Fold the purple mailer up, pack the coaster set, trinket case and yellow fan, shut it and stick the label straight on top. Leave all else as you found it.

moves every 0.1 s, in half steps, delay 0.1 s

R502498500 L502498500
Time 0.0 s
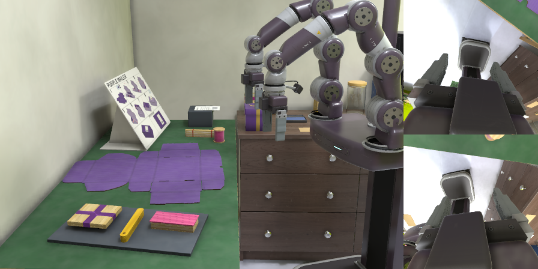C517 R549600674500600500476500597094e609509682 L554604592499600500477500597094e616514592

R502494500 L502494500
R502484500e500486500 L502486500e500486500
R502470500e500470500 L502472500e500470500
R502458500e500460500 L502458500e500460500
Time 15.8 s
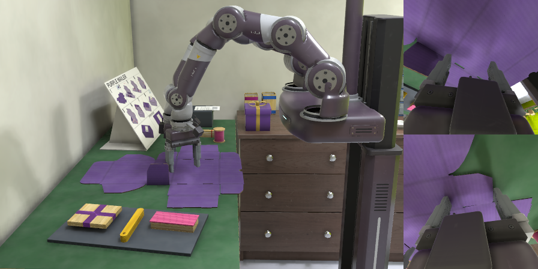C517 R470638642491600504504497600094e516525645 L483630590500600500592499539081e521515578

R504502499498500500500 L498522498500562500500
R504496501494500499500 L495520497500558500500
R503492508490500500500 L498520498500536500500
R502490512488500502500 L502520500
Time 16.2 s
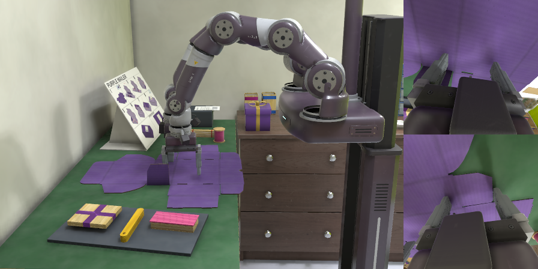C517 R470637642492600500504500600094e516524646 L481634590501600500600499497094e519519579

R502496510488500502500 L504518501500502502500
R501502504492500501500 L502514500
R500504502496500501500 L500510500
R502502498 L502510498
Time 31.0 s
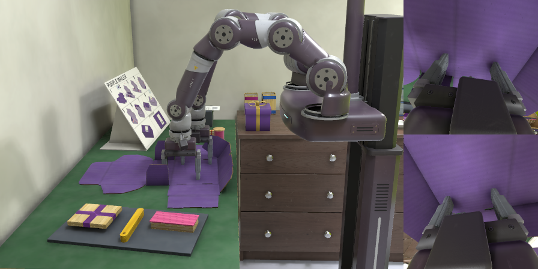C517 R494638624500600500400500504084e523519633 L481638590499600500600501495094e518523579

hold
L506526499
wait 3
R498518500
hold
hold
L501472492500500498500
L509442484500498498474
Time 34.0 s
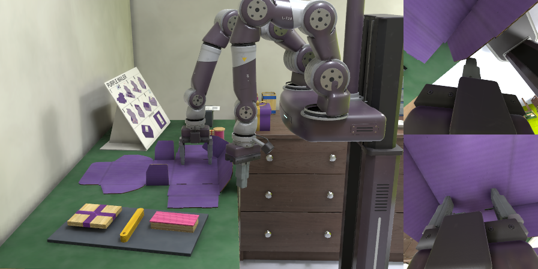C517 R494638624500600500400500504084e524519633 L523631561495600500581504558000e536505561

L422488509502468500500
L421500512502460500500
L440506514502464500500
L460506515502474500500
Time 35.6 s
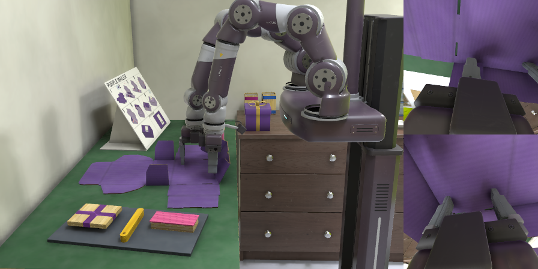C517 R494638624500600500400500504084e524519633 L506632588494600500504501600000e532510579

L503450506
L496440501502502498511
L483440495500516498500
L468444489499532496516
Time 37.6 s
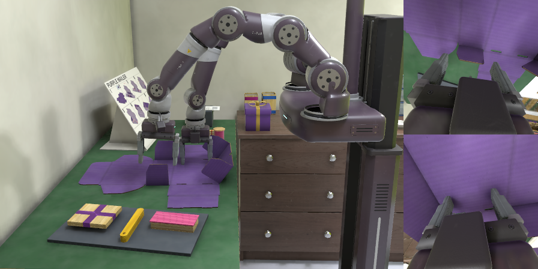C517 R494638624500600500400500504084e524519633 L463619577492600501600508496094e519516569

hold
hold
L498502500
L496502501
L496502501
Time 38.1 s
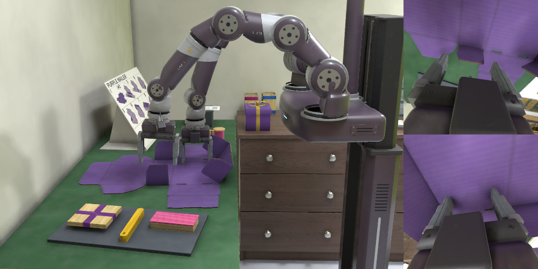C517 R494638624500600500400500504084e524519633 L463619577491600501600509496094e519516569

hold
hold
L495536497498500502500
L497566494499500506500
L515552493
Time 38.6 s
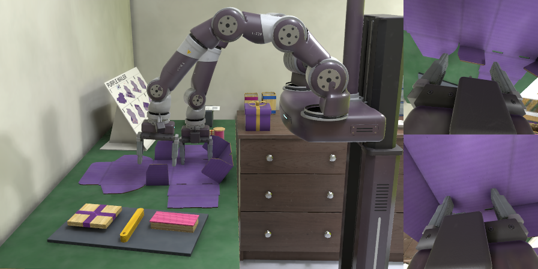C517 R494638624500600500400500504084e524519633 L463622577491600500599509496094e518518569

L534510496500500500500
L544474498501500492500
L549458500499500482500
L561458500499500472500
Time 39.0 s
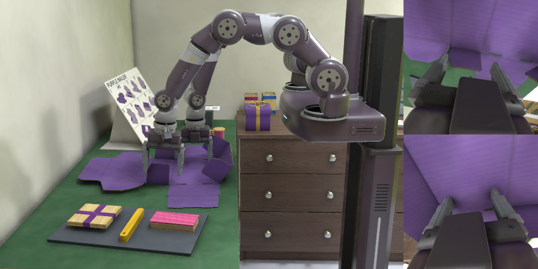C517 R494638624500600500400500504084e524519633 L467625576490599500599510496094e519517569

L569466500499500468500
L577478499499500468500
L581490498499500472500
L583504498500500476500
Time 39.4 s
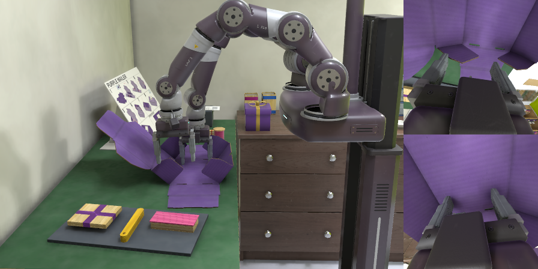C517 R494638624500600500400500504084e524519633 L481616576509600500600491496094e524509569

L577514497499500482500
L550522497499500492500
L522524498500500502487
L502520500501500504500
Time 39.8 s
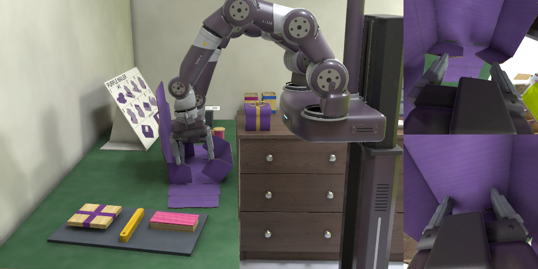C517 R494638624500600500400500504084e524519633 L493617575515599499599485496094e527507569

L494522501500500502487
L490524500498500502500
L486524500499500506491
L484526501500500510500
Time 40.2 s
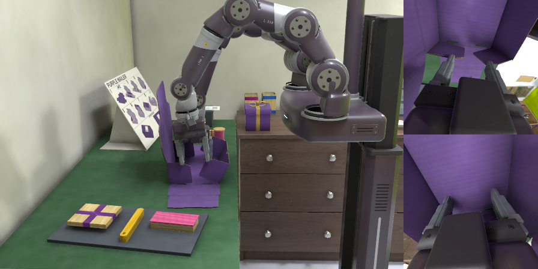C517 R494638624500600500400500504084e524520633 L492618575511599500599489496068e527507569

L484526501500500512494
L484532501500500514500
R500520500 L486530500500500514500
L490532500499500506500
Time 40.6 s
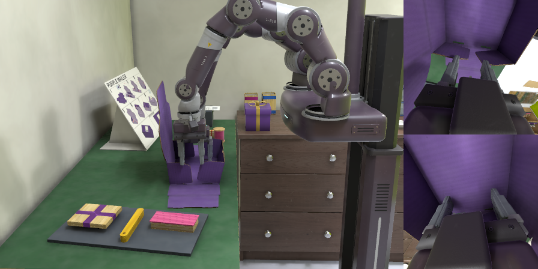C517 R494638624500600500400500504084e523520633 L489619575500600500600500497049e528506568

hold
R500522500
hold
R498516498 L496532501499500494497
R497480494 L496532501499500496500
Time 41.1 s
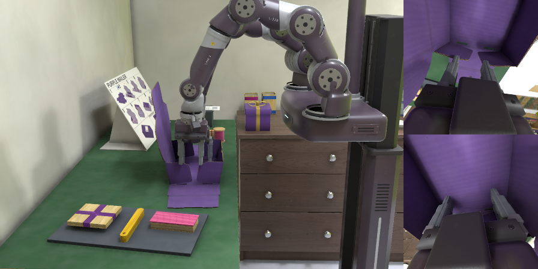C517 R494638624500600500400500504084e523520633 L489619575495600501600505497049e529505569

R495438493500504502503 L496532499499502496495
R492410499500514502500 L494532499
R496414513500528500503 L494532499498500498500
R495434529500544498500
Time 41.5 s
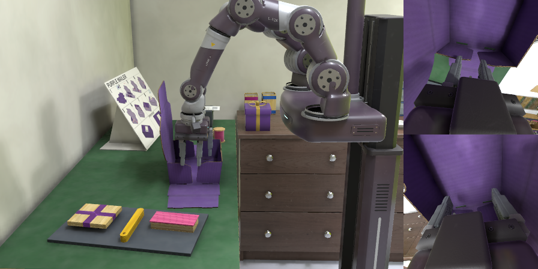C517 R494625623498600500401498510090e530508635 L489620575494600501600506496038e529505569

R495454541500558498503 L494534501
R494470550500566498500 L494534499499500496500
R495480554500566498500 L494534499499500496497
R494490560500564498500
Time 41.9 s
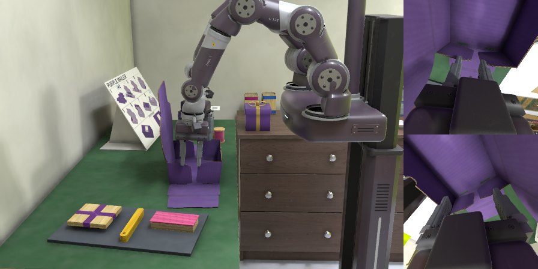C517 R494616631499600500411499545093e532503640 L489620575492600501600508496038e529505569

R495496566499564496500 L494530501499500496504
R495504568497564496500
R496508570498564498500
R496510572498564498500
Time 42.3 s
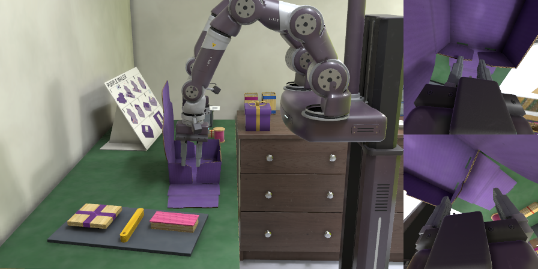C517 R494615644500600499441501581093e533501649 L489621575492600501600508496033e529506568

R496514572497564496500 L494530499
R495528568497560496500
R494546562500554498500
R495574539500536498500
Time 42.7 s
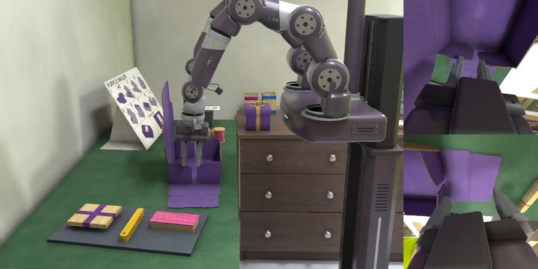C517 R494618659500600496484504599093e531503659 L489621575492600501600508496033e529506568

R495590517500516498500
R494584503
R496562499
R495536497
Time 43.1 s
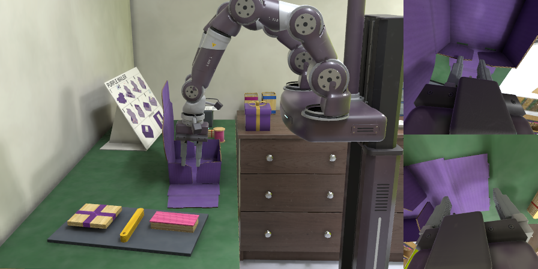C517 R495635665501600495501505600093e523517664 L489621575492600501600508496033e530505568

hold
hold
hold
hold
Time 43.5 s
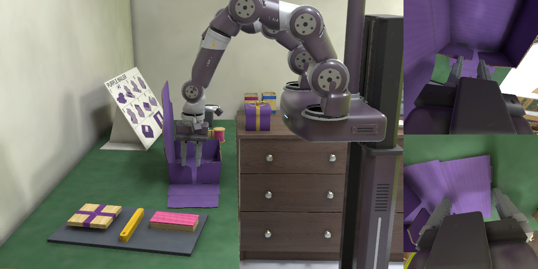C517 R495638665500600495501505600093e523518664 L489621575492600501600508496033e529506568

hold
R493504497
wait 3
L494528499
L494526499
L494524499
hold
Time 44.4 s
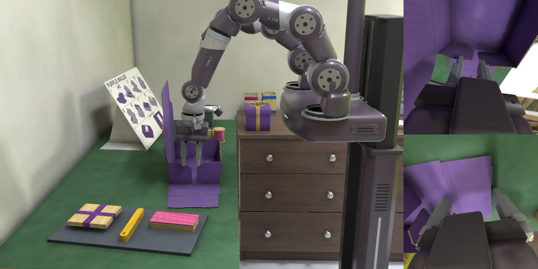C517 R494638665500600495501505600093e523518663 L489620575492600501600508496033e530505568

hold
R496502499
R496506499 L494522499
R496508499
R496510499
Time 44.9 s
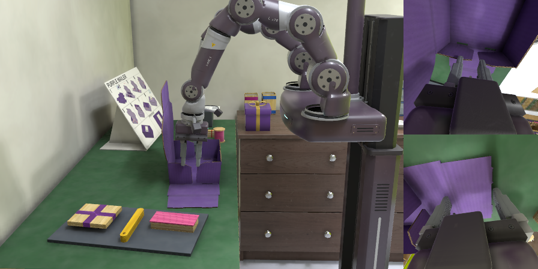C517 R494638665500600495501505600093e522518663 L488620575492600501600508496034e529505568

R496502499 L498522500
hold
hold
hold
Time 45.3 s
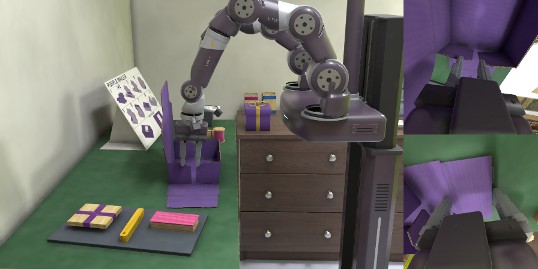C517 R494638665500600496501504600093e522518663 L488620575492600501600508496034e530505569

hold
hold
R498502500500500500500
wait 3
R498502498
R497502494
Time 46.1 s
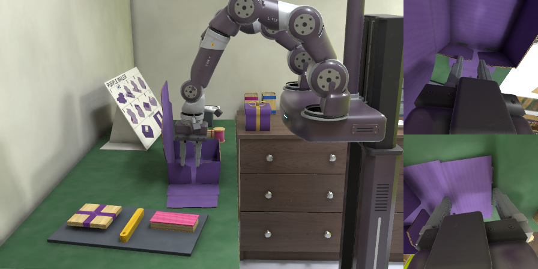C517 R494638665500600496500504600093e522518663 L488620575492600501600508496034e529505569

R498502490
R498500500
hold
hold
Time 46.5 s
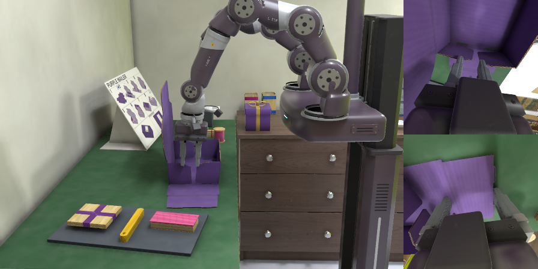C517 R494638664500600496501504600093e522518663 L488620575492600501600508496034e529505569

hold
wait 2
R497500496
R497496494498500500500
R497488494
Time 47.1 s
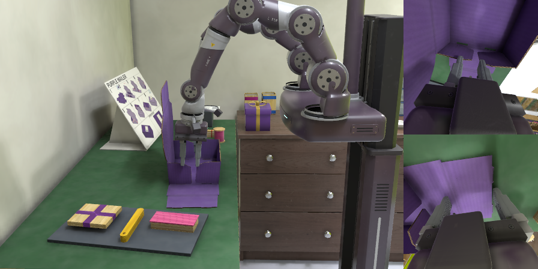C517 R494638664500600495501505600093e522518663 L488620575492600501600508496034e529505569

R499482496
R499476494
R498470490
R495464485
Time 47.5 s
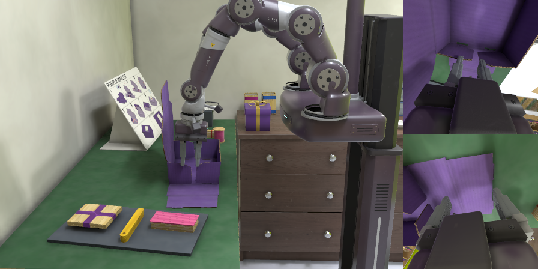C517 R494634663500600495501505600093e524515663 L488620575492600501600508496034e529505569

R496462478
R497458470494500499500
R498456462487500498500
R498458452484500499500
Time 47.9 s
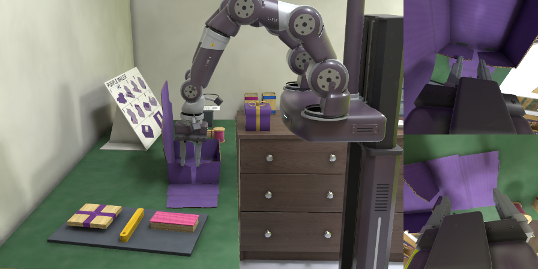C517 R494625658500600492501508600093e527509660 L488620575493600501600508496034e529505569

R496466442482500499500
R497482436484500499500
R497498438487500498500
R499504458492500499500
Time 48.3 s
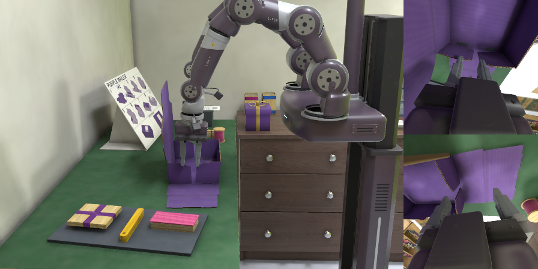C517 R494619646500598482501518598093e530504657 L488620575492600501600508496034e529505569

R497502484
hold
hold
hold
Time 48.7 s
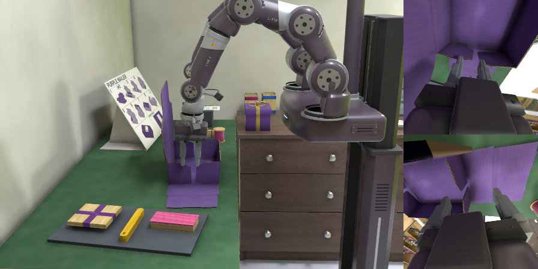C517 R494619643500598479501521598093e530505655 L488620575492600501600508496034e529505569

hold
hold
R500500500
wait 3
R496502537
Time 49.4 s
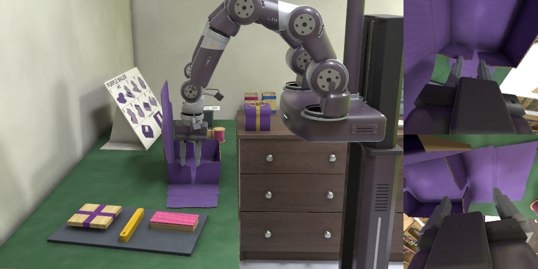C517 R494619643500598479501521598093e531505655 L488620575492600501600508496034e529505569

R496504574502500500500
R497520588510500498500
R496540582518500499500
R495560564522500500500
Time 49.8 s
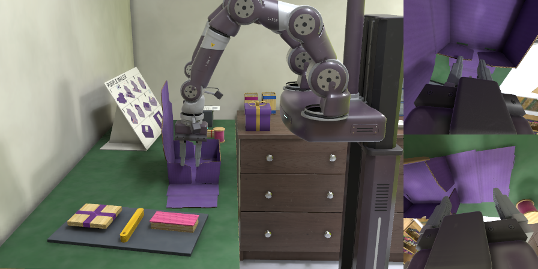C517 R494622657500599483501517598093e529507663 L488620575492600501600508496034e529505569

R498572545522500500500
R498568525516500499500
R497554509
R498532500
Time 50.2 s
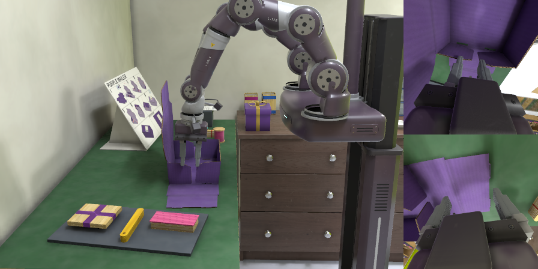C517 R494635665501600494501506600093e523517664 L488620575492600501600508496034e530505569

hold
hold
hold
hold
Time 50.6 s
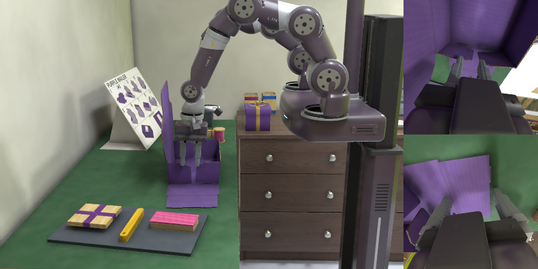C517 R494638665501600495501505600093e523518664 L488620575492600501600508496034e529505569

hold
R498504498
R498506498
R496508499
R498500498
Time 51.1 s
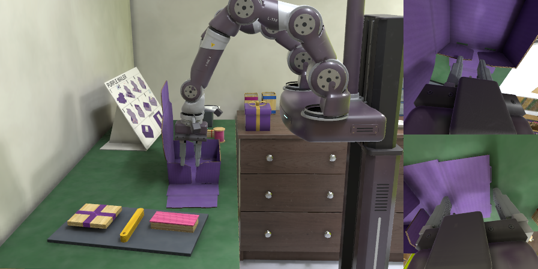C517 R494638665500600495501505600093e523518664 L488620575492600501600508496034e529505569

hold
hold
hold
hold
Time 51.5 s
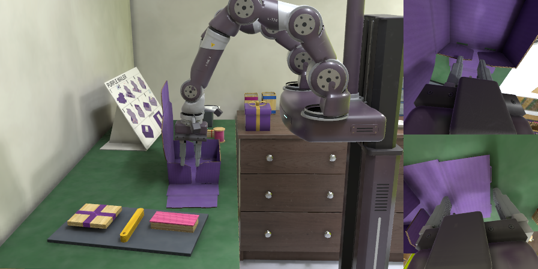C517 R494638665501600495501505600093e523518664 L488620575493600501600508496034e529505569

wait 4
R497500496
R497500492
R496500490
R496502490
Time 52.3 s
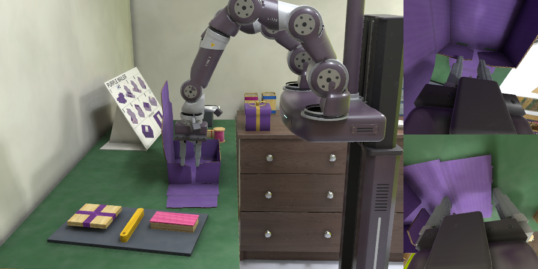C517 R494638664501600495501505600093e523518664 L488620575493600501600508496034e529505569

hold
hold
R497498496
R499494494498500500500
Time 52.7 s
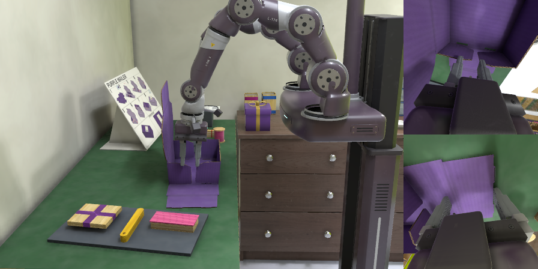C517 R494638664501600495501505600094e523518663 L488620575493600501600508496034e529505569

R499488492
R499482492 L500522498499500496500
R498474488
R497470484
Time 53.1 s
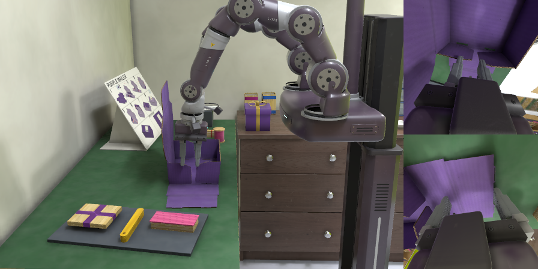C517 R494634663500600495501505600094e524515662 L488620575493600501600507496034e529505569

R498464478
R499460472
R498458464492498501500
R498458454486498500500
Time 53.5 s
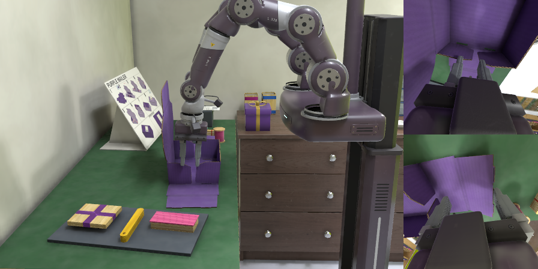C517 R494626659499600494501506600094e528508659 L488620575493600501600507496034e529505569

R498462443482498499500
R497466436480498499500
R496482432482500499500
R497496436486500498500
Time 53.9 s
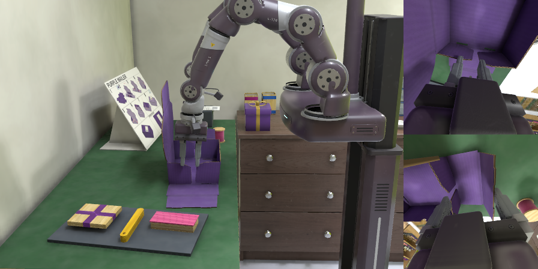C517 R494619647499599483501517599094e531504656 L488620575493600501600507496034e529506569

R499502458
R499502482
hold
hold
